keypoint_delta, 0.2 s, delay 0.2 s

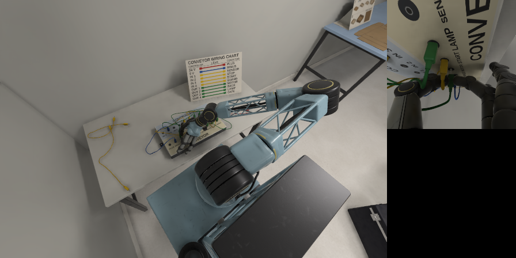R -80 903 504, -63 77 -12, 20 0 -98, 7, tips 0 -17 157, 30 94 176, 0 13 159, -30 95 177. Base. Head -37 58. Camera 970, 0 85 53, 100 0 0

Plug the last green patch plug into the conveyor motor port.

R497500499501499492498499505t500514492i500500500m500479488r500500500 B500500500
